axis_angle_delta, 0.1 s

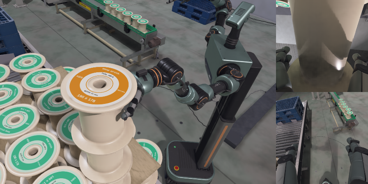R 353 -524 1575, 54 -55 -63, -76 -64 -9, 126, tips 0 -75 146, 12 74 147, -12 74 147. L 655 739 1725, 77 64 4, -64 77 0, 126, tips 0 88 137, 12 -87 138, -12 -87 138. Camera 565 1143 2112, 1 -74 -67, -100 -7 6

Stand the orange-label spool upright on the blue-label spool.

right position: 0.0 0.0 0.0; rotation: -0.19 -0.98 -0.10 0.1
left position: -2.2 -1.8 0.0; rotation: 0.10 0.26 -0.96 0.1; thumb: 0.0 0.0 0.0; index: 0.0 0.0 0.0; middle: 0.0 0.0 0.1
